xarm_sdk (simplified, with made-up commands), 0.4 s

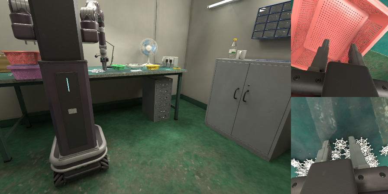R 401 -330 778, 0 0 -100, -89 46 0, 38. L 326 245 1013, -1 0 -100, 19 -98 0, 42. Base. Camera -1108 -65 963, 84 -43 -32, -45 -89 2
right.set_servo_cartesian([400.8, -329.7, 778.0, 179.9, -0.3, -117.3])
right.set_gripper_position(345)
left.set_servo_cartesian([325.8, 244.5, 1013.0, 180.0, 0.3, 11.1])
left.set_gripper_position(380)
base.move(0.0, 0.0, 0.0)

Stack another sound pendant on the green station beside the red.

right.set_servo_cartesian([400.4, -330.6, 769.4, 179.9, -0.3, -117.4])
base.move(-0.1, -0.2, 0.0)
